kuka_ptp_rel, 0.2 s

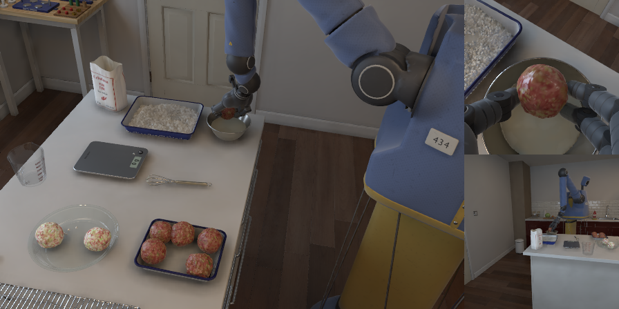R joints 4 128 -96 137 -22 -39 -49, -83 -780 996, -33 -48 -81, -82 58 0, 49, tips 0 -35 176, 15 38 178, -15 33 178. Torso joints 806. Base. Camera 1088 -61 1890, -67 -40 -62, -55 83 6

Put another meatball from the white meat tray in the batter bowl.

PTP_REL {A1 -1.76, A2 -5.09, A3 2.53, A4 -1.37, A5 -5.29, A6 -4.73, A7 6.04}
GRIP(34.2)
